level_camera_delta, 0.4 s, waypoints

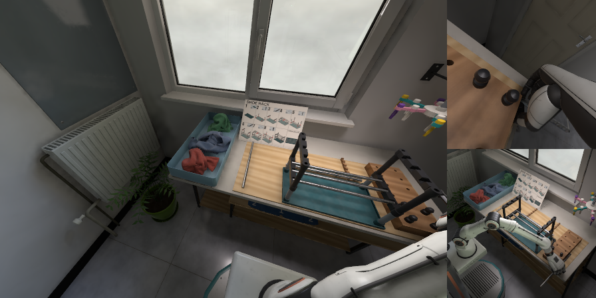R 916 717 183, -1 100 0, 96 0 -28, 9, tips 24 45 154, 25 89 156, 9 61 106, -14 57 94, -31 55 85. Base. Camera 731, 0 68 74, 100 0 0

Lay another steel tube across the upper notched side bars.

R500510500500500500501t500500501i500500500m500500500r500500500l500500501 B500500500
